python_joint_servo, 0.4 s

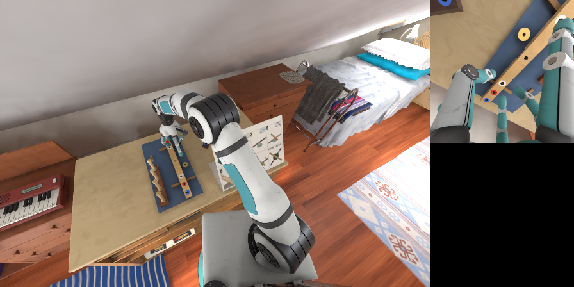R joints -35 47 76 0 57 -61, 594 370 134, 1 0 -100, -10 99 0, 49, tips 0 -32 147, 111 -36 131, 19 26 146, -19 27 147, -112 -36 130. Torso joints 689. Base. Camera 18 183 828, 61 -5 -79, -8 -100 0
arm.servo_j([-0.606, 0.814, 1.321, -0.003, 1.000, -1.064])
arm.gripper.move(0.049)
arm.move_thumb(0.000, -0.032, 0.147)
arm.move_index(0.111, -0.036, 0.131)
arm.move_middle(0.019, 0.026, 0.146)
arm.move_ring(-0.019, 0.027, 0.147)
arm.move_little(-0.112, -0.036, 0.130)
torso.move(0.689)
base.move(0.000, 0.000, 0.000)

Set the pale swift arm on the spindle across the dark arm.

arm.servo_j([-0.663, 0.872, 1.311, -0.001, 0.957, -1.289])
arm.move_thumb(0.000, -0.033, 0.147)
arm.move_index(0.113, -0.037, 0.130)
arm.move_ring(-0.019, 0.026, 0.147)
arm.move_little(-0.114, -0.037, 0.128)
